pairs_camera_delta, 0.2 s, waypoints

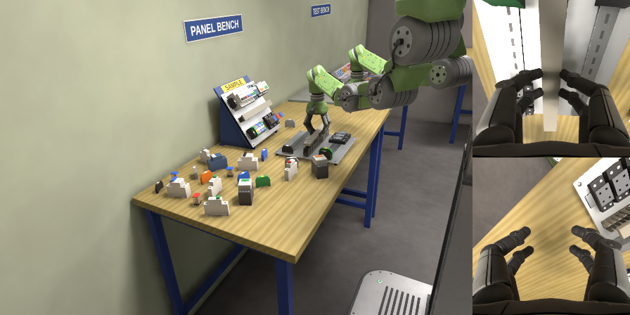R 593 -248 1525, 10 90 42, -94 22 -26, 64, tips 18 -40 147, 18 40 147, -18 40 146, -18 -40 146. L 373 -119 1412, 10 91 41, -85 -13 51, 23, tips 18 19 145, 18 -20 146, -18 -20 146, -18 20 146. Base. Camera 614, -10 -90 -42

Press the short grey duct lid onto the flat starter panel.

R: position x=+1 y=+0 z=-1 rotation rx=+0.1 ry=+0.1 rz=-0.1 grip=-1 thumb thumb_x=+0 thumb_y=+0 thumb_z=+1 index index_x=+0 index_y=+0 index_z=+0 middle middle_x=+0 middle_y=+0 middle_z=+0 ring ring_x=+0 ring_y=+0 ring_z=+0 | L: position x=+3 y=+4 z=+9 rotation rx=+0.9 ry=+2.2 rz=+0.9 grip=-15 thumb thumb_x=+0 thumb_y=-40 thumb_z=-26 index index_x=+0 index_y=+54 index_z=-44 middle middle_x=+0 middle_y=+53 middle_z=-44 ring ring_x=+0 ring_y=-53 ring_z=-43 | base forward=+0 left=+0 turn_left=+0.0
